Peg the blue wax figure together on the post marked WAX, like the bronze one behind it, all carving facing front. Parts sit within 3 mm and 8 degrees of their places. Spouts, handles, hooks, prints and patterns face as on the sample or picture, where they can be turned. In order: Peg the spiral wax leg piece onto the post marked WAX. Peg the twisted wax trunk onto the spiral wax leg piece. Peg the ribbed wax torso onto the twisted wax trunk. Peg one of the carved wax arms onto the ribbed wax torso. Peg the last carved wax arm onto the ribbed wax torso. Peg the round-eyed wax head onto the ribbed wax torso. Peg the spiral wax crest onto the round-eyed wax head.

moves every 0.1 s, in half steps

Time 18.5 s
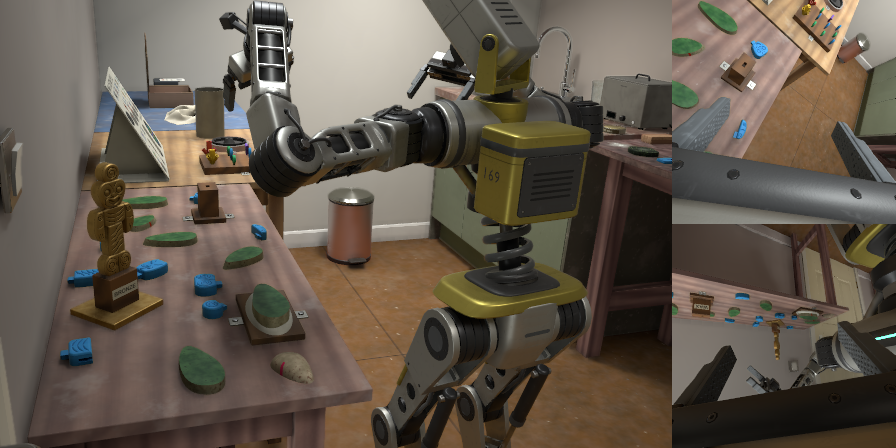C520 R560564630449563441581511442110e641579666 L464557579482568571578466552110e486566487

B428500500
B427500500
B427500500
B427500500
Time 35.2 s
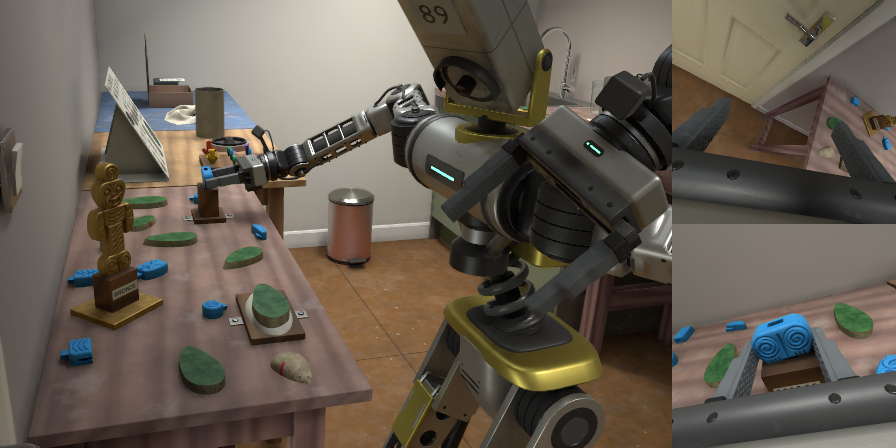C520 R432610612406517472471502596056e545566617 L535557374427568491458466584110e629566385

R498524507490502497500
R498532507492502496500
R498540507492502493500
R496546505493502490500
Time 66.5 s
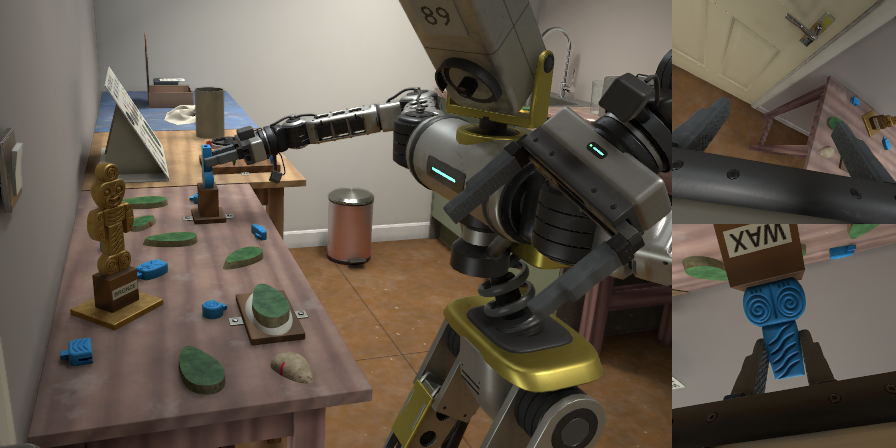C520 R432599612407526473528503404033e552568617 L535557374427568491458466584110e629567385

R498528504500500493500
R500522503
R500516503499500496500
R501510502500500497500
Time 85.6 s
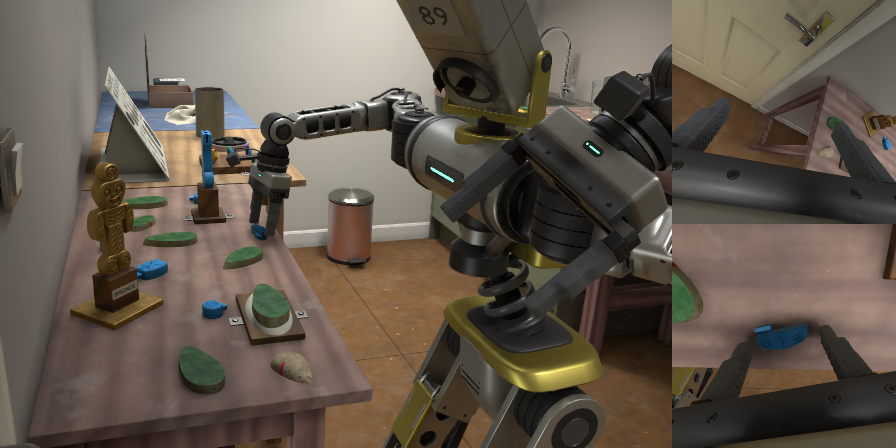C520 R467630587485598492451500587074e542569617 L535557374427568491458466584110e629566385

R499516498
R499508498
hold
hold
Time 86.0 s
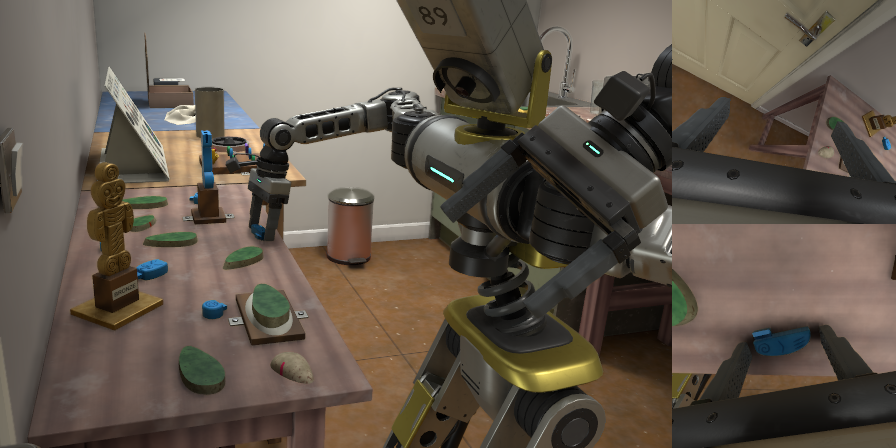C520 R466632586484598492451500587074e541569617 L535557374427568491458466584110e629566385

R500500500500500500460
R500500500500500500460
R500500500500500500460
R500500500500500500490
R500500500500500500490
R500500500500500500490
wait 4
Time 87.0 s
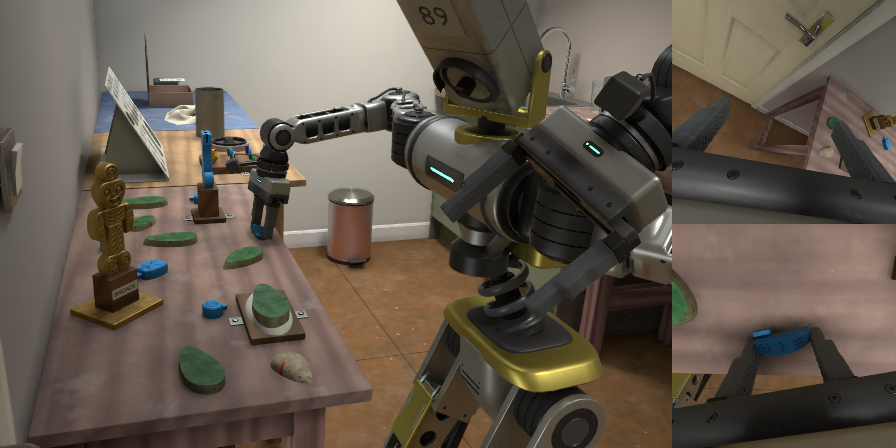C520 R466632586484598492451500587054e541569617 L535557374427568491458466584110e629566385

R500488500
R500474500498502501500
R496466498491510504500
R493466498480516507500
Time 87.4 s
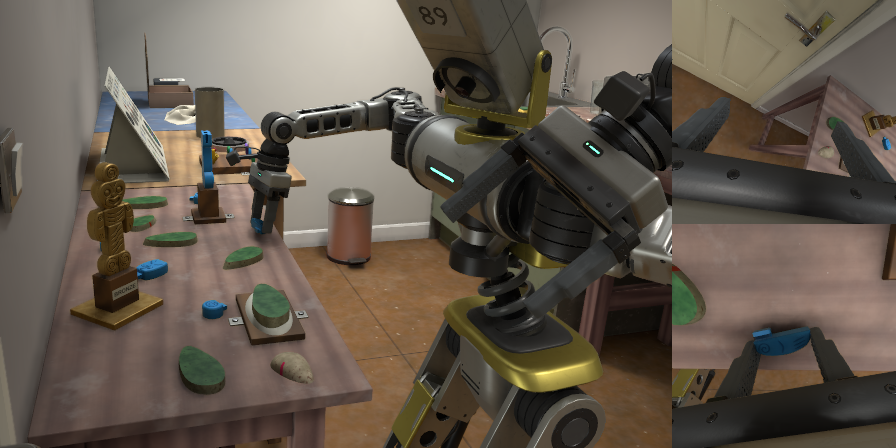C520 R466628586483598489453501588054e543569617 L535557374427568491458466584110e629566385

R487472500474522509500e523516497
R486478501473524511500
R480480503471526512500
R478478504471526512500
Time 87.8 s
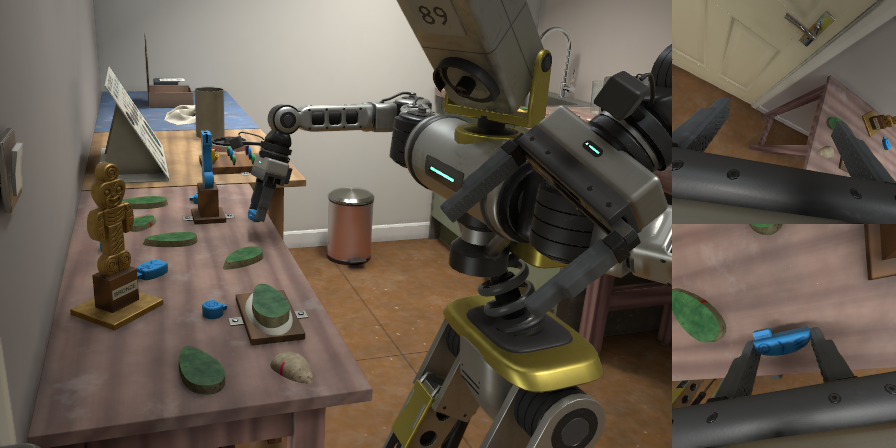C520 R463623586473593474468516593054e548572617 L535557374427568491458466584110e629566385

R476474505471526512500
R475470507471524512500
R473468508471524512500
R475468507471526512500
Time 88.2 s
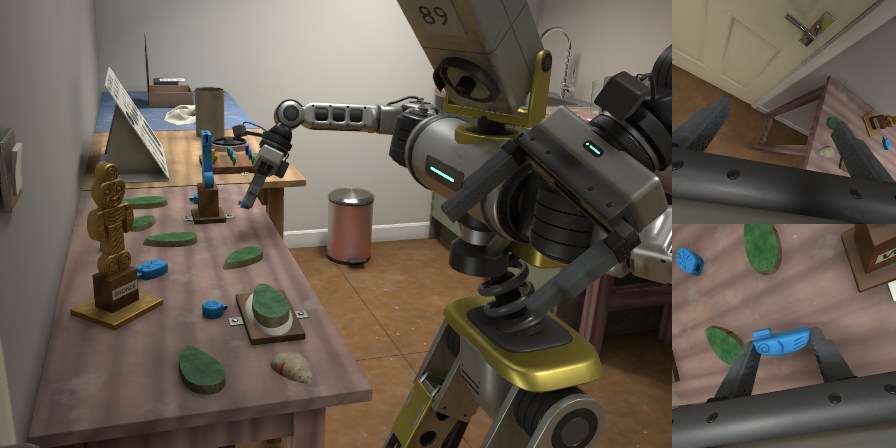C520 R458616587459583462483534592054e552574617 L535557374427568491458466584110e629566385

R475468507471526512500
R474466509472524513500
R474466509474524512500
R476468511473524511500
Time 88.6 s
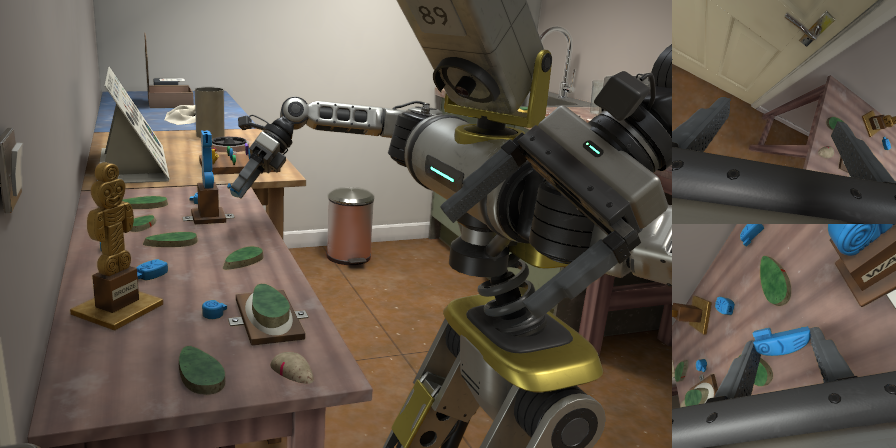C520 R452609589445570455496552585054e555577616 L535557374427568491458466584110e629566385

R476468511471524512500e509522496
R477468513472526513500e511522494
R477468513472526513500e511520494
R477468513472524513500
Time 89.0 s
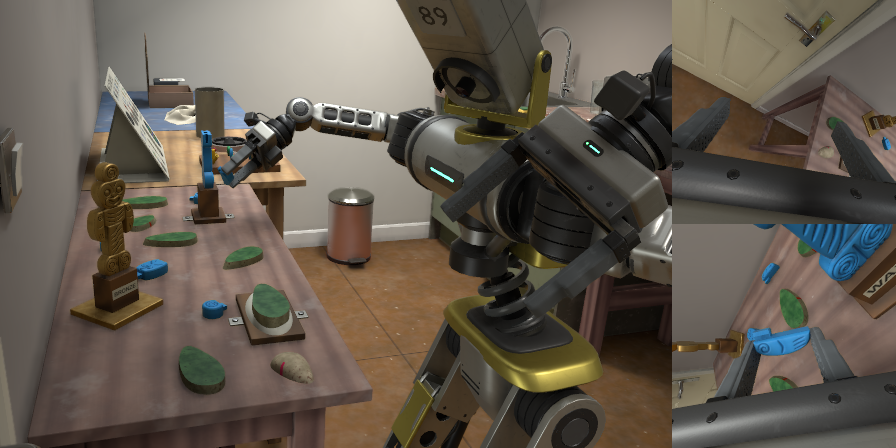C520 R447602592431555453506569572054e557581615 L535557374427568491458466584110e629566385

R477468513471524512500
R478466514471524512500
R478466514472524513500
R479468516472524513500
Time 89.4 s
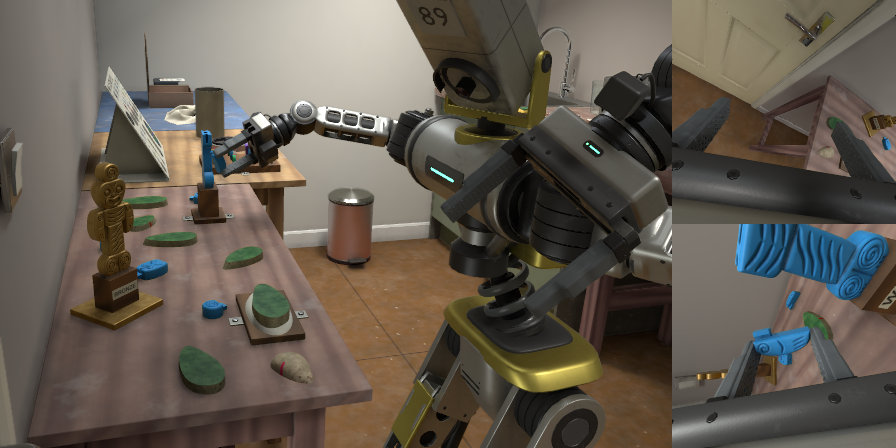C520 R442595595418538457510583555054e559584614 L535557374427568491458466584110e629567385

R479470516472524513500
R479470518472524513500
R480472517472524513500
R483474518472524513500
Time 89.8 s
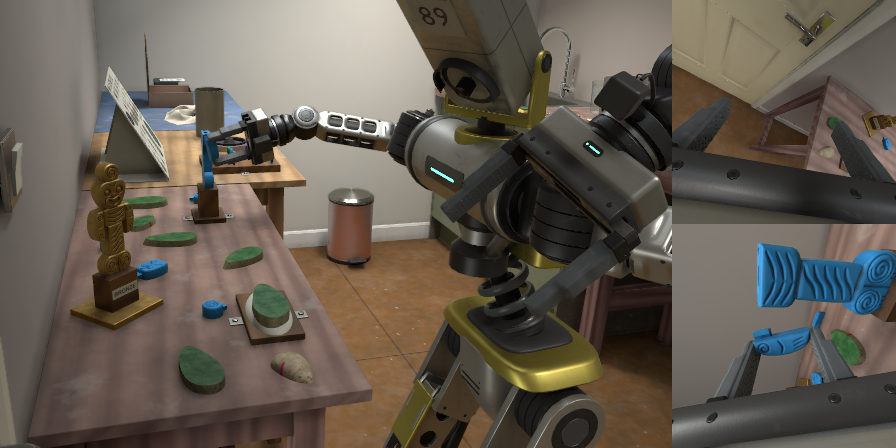C520 R438589598409522466510593535054e560586613 L535557374427568491458466584110e629567385

R486476515472524513500
R490480513471522512500
R491484512470522513500
R493486510472522513500
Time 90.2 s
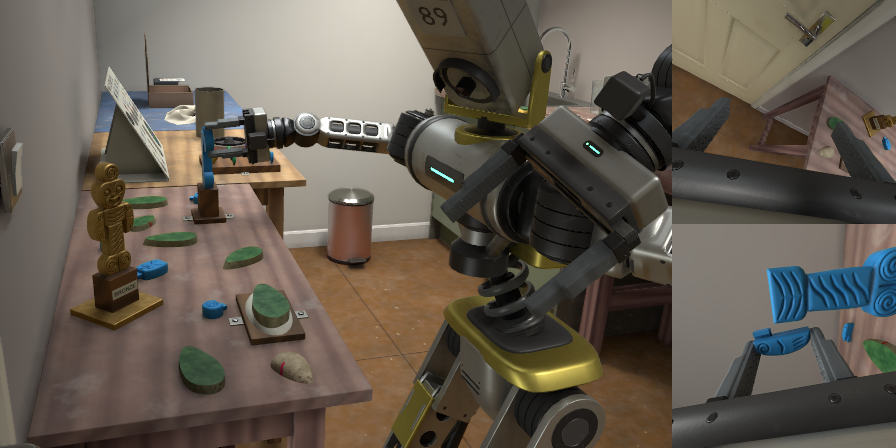C520 R435585601402507479505599513054e561585613 L535557374427568491458466584110e629567385

R494492509478518511500
R498496507485514506500
R498500504491508504500
hold
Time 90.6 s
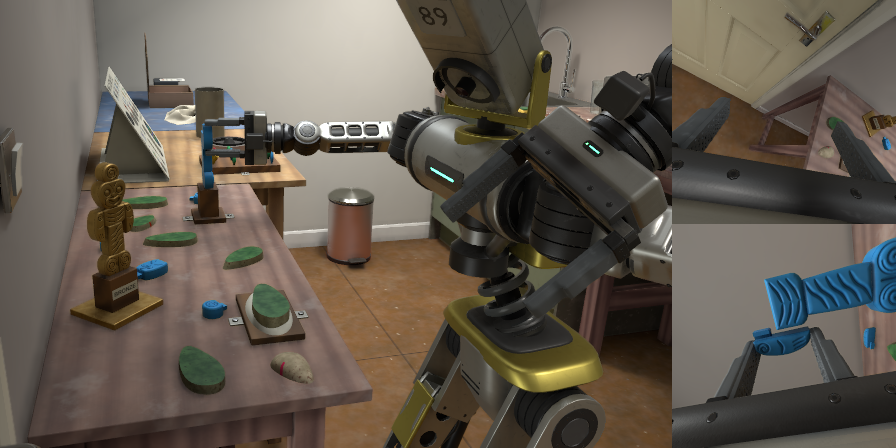C520 R435584603401500489500600500054e561581614 L535557374427568491458466584110e629567385

R501500502500500500500
R501500502
hold
hold
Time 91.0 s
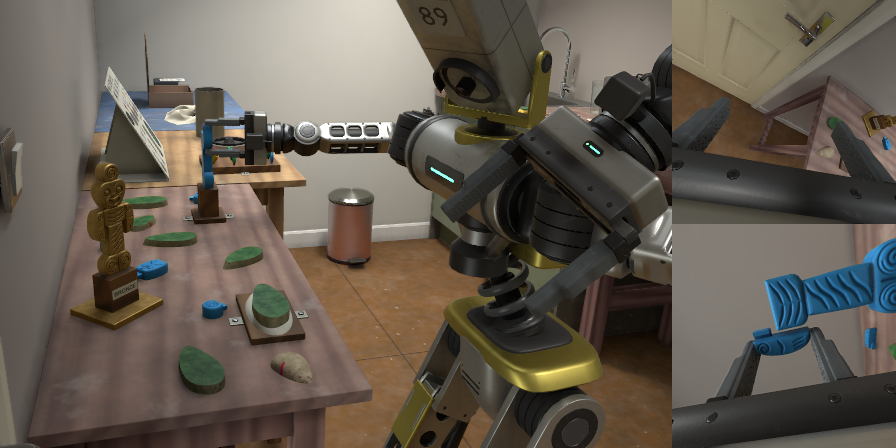C520 R435584603401500489500600500054e561581614 L535557374427568491458466584110e629567385

R498502504
R497504510502498499500
R499506508
hold
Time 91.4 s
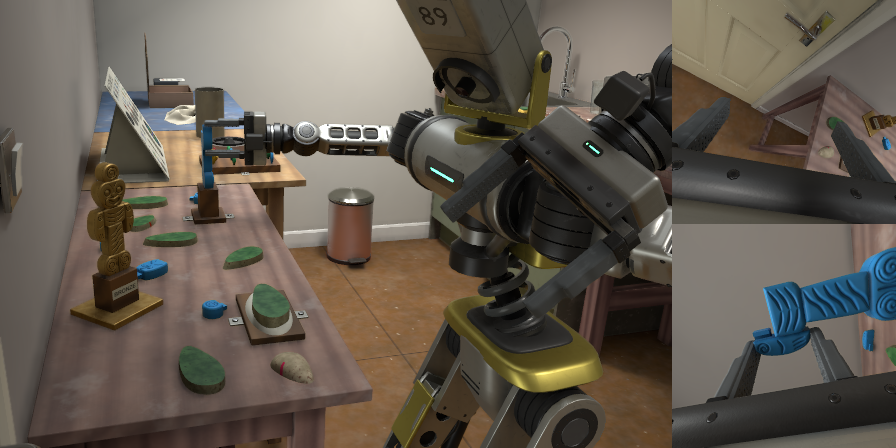C520 R434584604401500488500600501054e561584613 L535557374427568491458466584110e629567385

R500504500
R500506500
R500508500
R500510500
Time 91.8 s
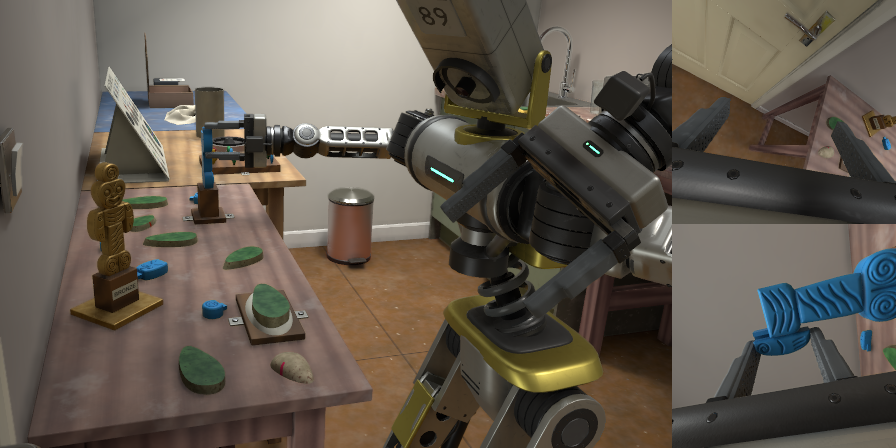C520 R434586604401500488500600501054e561586613 L535557374427568491458466584110e629567385

R500516500
R498520501499500498500
R498520501
hold
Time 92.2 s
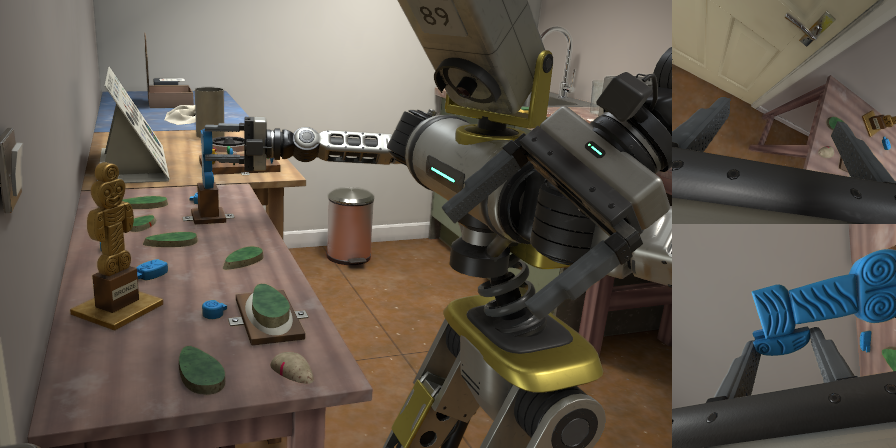C520 R434587604401499488498600501054e561589612 L535557374427568491458466584110e629566385

hold
hold
R500520503498500494500
R501526504497500492500
R499530506496500491500
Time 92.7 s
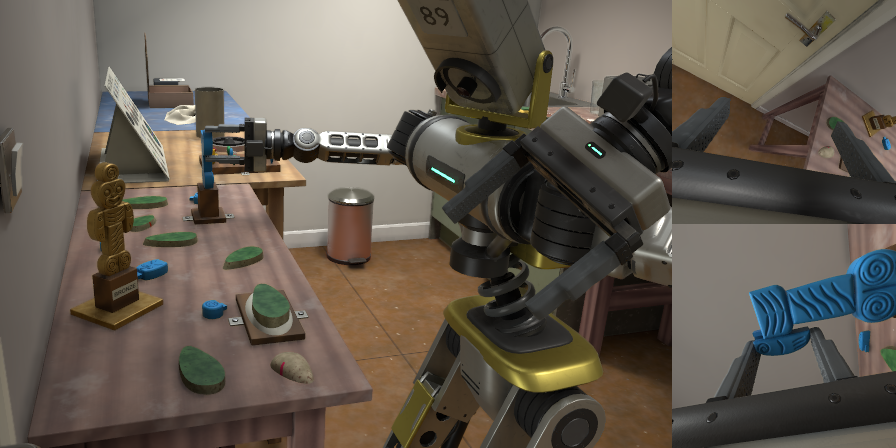C520 R434587604401499488499600501054e561590612 L535557374427568491458466584110e629567385

R500534507496500491500
R499538508494500489500
R499538508
hold
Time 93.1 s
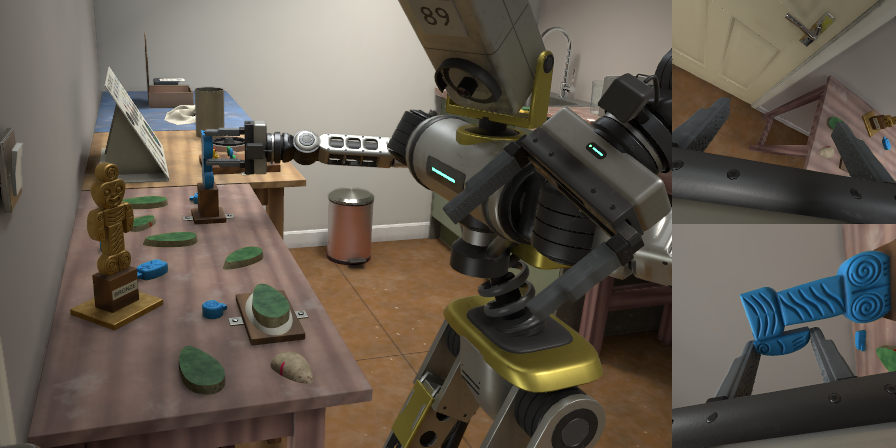C520 R434590604401500488500600500054e561591611 L535557374427568491458466584110e629567385

hold
R499526508
hold
R499528508
R500532510496502491500
R500534510494502489500
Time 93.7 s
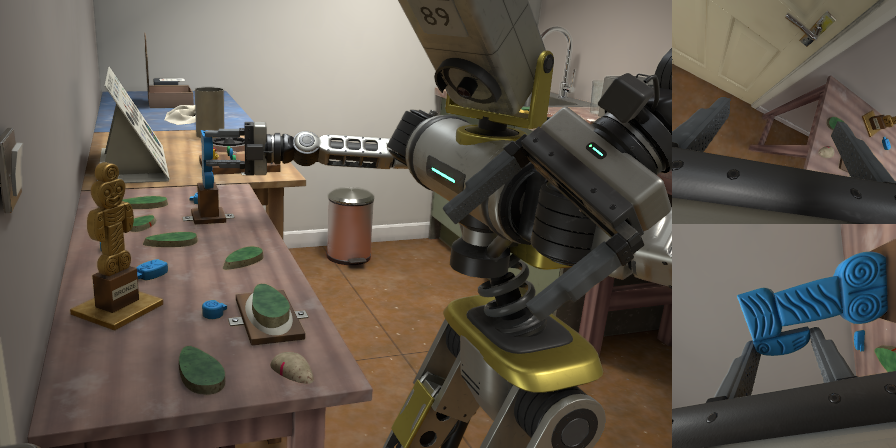C520 R435590604401500488500600500054e561592611 L535557374427568491458466584110e629567385

R500532510
hold
R500524510497500492500
R500516507499500496500
